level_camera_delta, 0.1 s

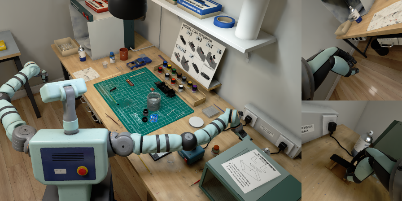R 556 1061 873, 26 95 17, 54 0 -84, 8, tips 14 24 91, 15 52 92, 5 37 57. L -694 1039 1370, 2 100 5, 10 5 -99, 13, tips 12 -27 104, 19 -52 106, 6 -52 105. Base. Camera 1889, 2 66 75, 100 -3 0

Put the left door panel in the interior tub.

R498494513498493498496t500502499i501496498m500500500 L500500500t500500500i499500500m500500500 B500500500
